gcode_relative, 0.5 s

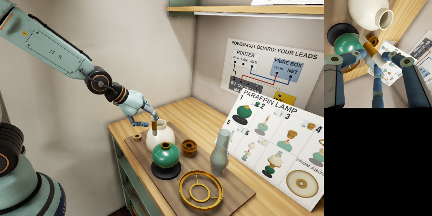R 446 32 235, 67 5 -74, 74 5 67, 32, tips 0 -36 146, 16 8 148, -16 8 148. Camera 266 -525 613, 32 80 -50, 92 -39 -2

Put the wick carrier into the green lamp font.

G91 G1 X14.4 Y-54.7 Z4.7 A0.3 B0.2 C-7.3 S17.0
